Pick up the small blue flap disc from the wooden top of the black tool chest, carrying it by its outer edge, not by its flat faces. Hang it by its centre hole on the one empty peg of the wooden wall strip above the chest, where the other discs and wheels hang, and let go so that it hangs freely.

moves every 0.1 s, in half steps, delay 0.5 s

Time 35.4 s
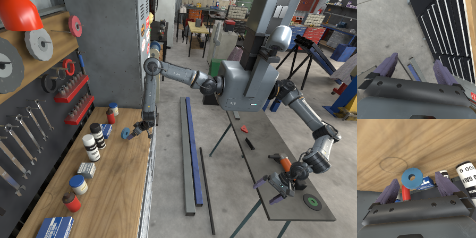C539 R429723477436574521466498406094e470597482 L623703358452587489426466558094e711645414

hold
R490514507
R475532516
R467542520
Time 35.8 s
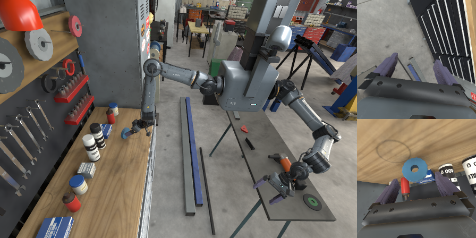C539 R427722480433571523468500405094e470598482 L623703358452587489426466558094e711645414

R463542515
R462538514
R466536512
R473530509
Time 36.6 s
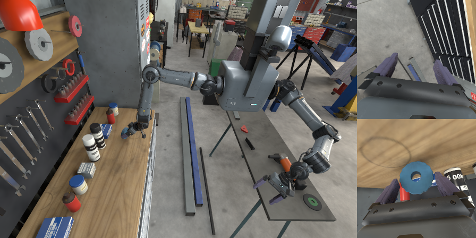C539 R416735485433571523467500405094e468609480 L623703358452587489426466558094e711645414

hold
R499500502500500500460
R499500502500500500460
R500500500500500500460
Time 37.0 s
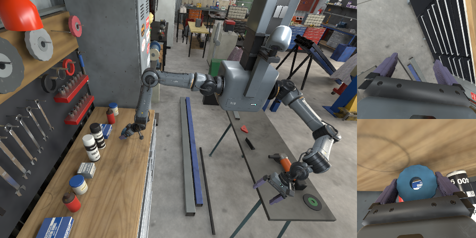C539 R413738486433571523468500405094e467612480 L623703358452587489426466558094e711645414

hold
R500500500500500500490
R500500500500500500490
R500498500500500500490
R500476500
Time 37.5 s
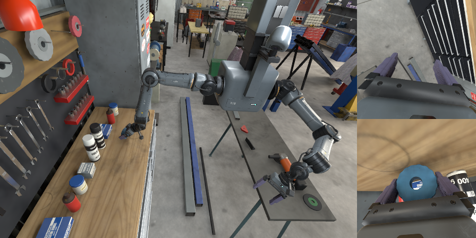C539 R413738486433571523468500405090e467612480 L623703358452587489426466558094e711645414

R499446502
R494420501501496506500
R493404502503494512500
R491398506505494514500
R487396507505492514500
R481394511503492515500
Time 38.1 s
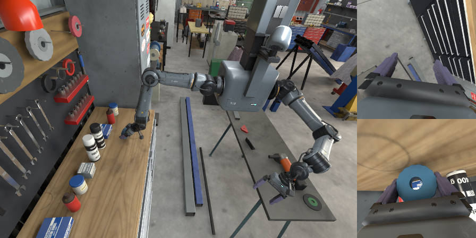C539 R413735486433571523468500405090e468607480 L623703358452587489426466558094e711645414

R479396514502492514500e536422502
R475396516502490514500e538426504
R471398518502490514500e540432488
R469400521503490512500e544440453
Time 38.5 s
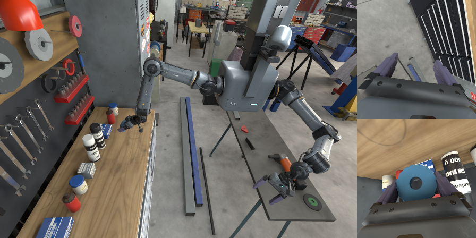C539 R412713487427564521472499404090e473589480 L623703358452587489426466558094e711645414

R466402524503490510500e544454426
R462404526501490508500e539472416
R462406526500490510500e530490415
R462406526501490508500e522506419
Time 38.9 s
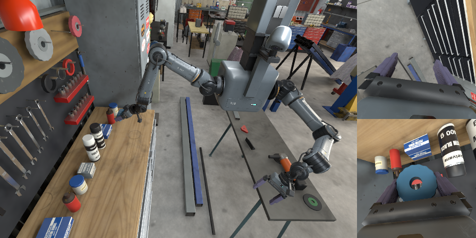C539 R406688491418555516480498402090e481573479 L623703358452587489426466558094e711644414

R461406525502490507500e515520428
R462404524501490506500e505532438
R463404522501490506500e496540449
R464404518500490503500e488546460
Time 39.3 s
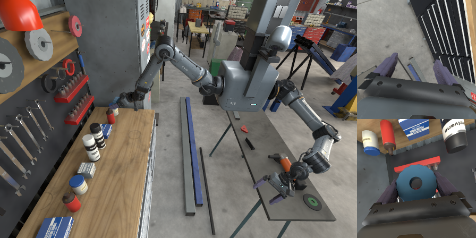C539 R399669496414549511486499401090e489566462 L623703358452587489426466558094e711645414

R465406513502490501500e485540476
R468412508502492501500e490514500
R472422507500494500500
R478430506500496500500
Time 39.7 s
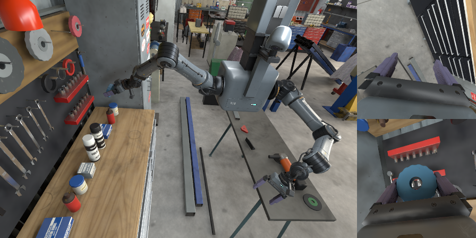C539 R391648501411545505494499400090e491572447 L623703358452587489426466558094e711645414

R482440504500496500500
R484452501501498498500
R489464501
R494478501
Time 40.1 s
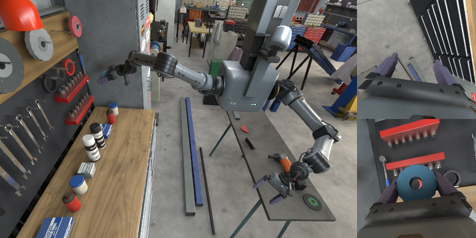C539 R383628504410544500500500400090e489576446 L623703358452587489426466558094e711645414

R497492500498500499500
hold
hold
hold
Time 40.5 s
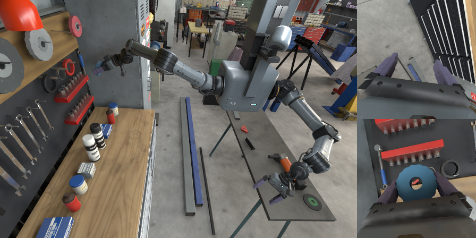C539 R379616504411545498502501400090e489574449 L623703358452587489426466558094e711645414

R500496500 L500494500
R500484500e500486497 L500484500e500484500
R500470500e500472497 L500472500e500470500
R500460500e500460500 L498462499e500462500
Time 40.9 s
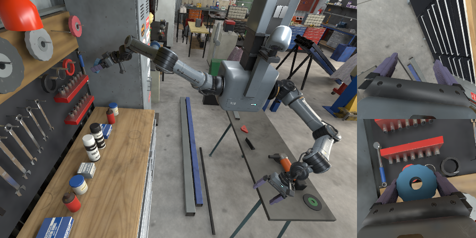C539 R379614504411546498502500400090e489573449 L623703358452587489426466558094e711645414

R500454500e502458501 L500454500e500458500
R500450500e503456500 L500450500e501454498
R500456500e500458500 L500454500e500456500
R500456500e500458500 L500456500e500458500
